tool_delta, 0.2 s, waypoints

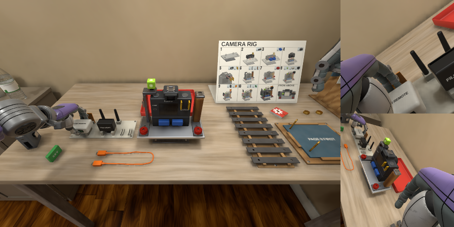R 272 118 198, 0 100 0, -64 0 76, 22, tips 15 21 124, 15 72 125, 6 43 74, -10 40 66. L -349 392 399, 0 97 23, 0 23 -97, 49, tips 15 -13 124, 24 -78 125, 6 -78 125, -10 -41 60. Base. Head 0 40. Camera 438, 0 64 77, 100 0 0

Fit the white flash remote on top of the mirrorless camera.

R500500500500500500501t500500500i500500500m500500500r500500500 L501496484500500500485t502470493i499514497m499515496r500499497 B500500500
